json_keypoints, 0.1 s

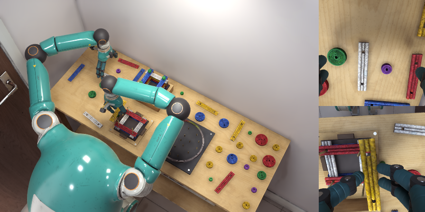R 345 65 123, 0 1 -100, -1 100 1, 18, tips 0 -20 146, 12 15 147, -12 16 146. L 548 273 77, 0 1 -100, 100 7 0, 126, tips 0 73 145, 12 -72 146, -12 -72 146. Base. Camera -192 -554 1612, 39 27 -88, 54 -84 -2
{"right": {"points": [344.5, 63.9, 243.3, 345.1, 45.6, 123.1, 344.6, 83.8, 123.4], "thumb": [0.0, -19.5, 145.6], "index": [11.5, 15.0, 146.7], "middle": [-11.5, 16.4, 146.3]}, "left": {"points": [547.9, 271.2, 196.5, 620.4, 277.6, 76.4, 474.7, 267.4, 76.7], "thumb": [0.0, 73.3, 145.1], "index": [11.5, -72.5, 146.3], "middle": [-11.5, -72.4, 146.4]}, "base": [0.0, 0.0, 0.000]}

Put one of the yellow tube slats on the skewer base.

{"right": {"points": [347.9, 55.6, 241.8, 348.3, 44.6, 121.7, 348.5, 68.2, 121.8], "thumb": [0.0, -12.9, 144.1], "index": [11.5, 10.1, 145.0], "middle": [-11.5, 13.1, 145.2]}, "left": {"points": [547.7, 270.8, 196.4, 620.2, 277.3, 76.3, 474.5, 267.3, 76.6], "index": [11.5, -72.8, 146.3], "middle": [-11.5, -72.2, 146.4]}}
